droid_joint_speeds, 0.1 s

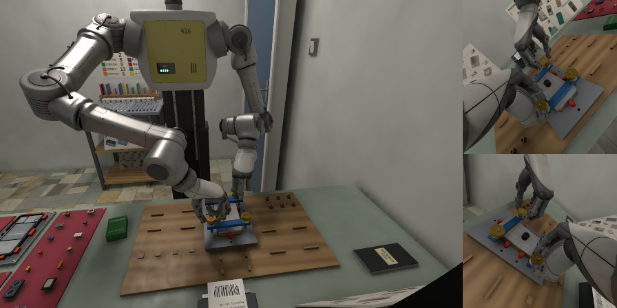R joints 66 25 -86 86 86 -38 -27, 577 84 84, 0 -1 -100, -8 100 -1, 25, tips 15 28 134, 26 70 136, 7 70 136, -11 43 72. L joints -4 21 -29 126 6 -75 19, 466 186 82, 0 0 -100, -96 29 0, 23, tips 15 -30 134, 26 -68 135, 7 -69 135, -11 -43 70. Torso joints 841. Base. Camera 1088 63 544, -88 14 -45, 15 99 1

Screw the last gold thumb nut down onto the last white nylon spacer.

[-0.66, 0.02, 0.38, 0.42, -2.39, -0.47, 2.78, 0.93, 0.011, 0.087, -0.023, -0.006, -0.040, -0.013, -0.005, -0.042, -0.014, 0.000, 0.000, -0.015, 0.38, 0.79, -0.07, -0.01, 1.62, 0.39, -1.21, 0.94, 0.002, -0.016, -0.007, 0.000, 0.000, 0.000, 0.004, 0.010, -0.006, 0.000, 0.001, -0.014, -0.012, 0.000, 0.000, 0.00]
